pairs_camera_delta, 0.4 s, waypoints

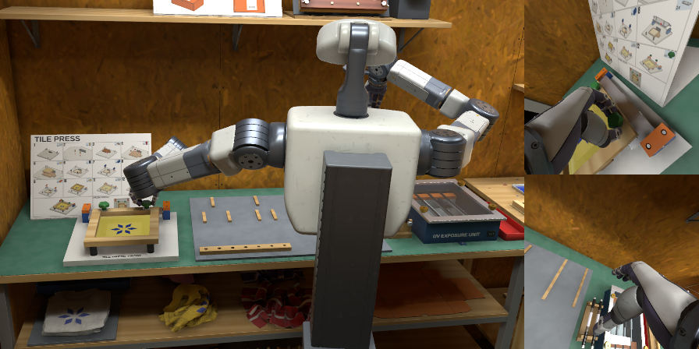R 347 -195 1841, -4 93 36, 4 -36 93, 96, tips 15 -12 123, 21 106 124, 4 106 125, -13 107 122, -28 104 102. L -393 92 1879, -4 93 36, 100 5 -2, 28, tips 15 -25 124, 24 -68 125, 5 -68 125, -10 -40 59, -22 -40 53. Base. Camera 869, 4 -93 -36

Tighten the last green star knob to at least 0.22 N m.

R: position x=+0 y=+0 z=+0 rotation rx=+0.0 ry=+0.0 rz=-0.1 | L: position x=+1 y=+0 z=-1 rotation rx=-2.0 ry=+49.8 rz=+18.4 grip=-15 thumb thumb_x=+3 thumb_y=-25 thumb_z=-8 index index_x=-2 index_y=+13 index_z=-3 middle middle_x=+0 middle_y=+10 middle_z=-4 ring ring_x=+0 ring_y=-2 ring_z=-3 little little_x=+0 little_y=-2 little_z=-3 | base forward=+0 left=+0 turn_left=+0.0
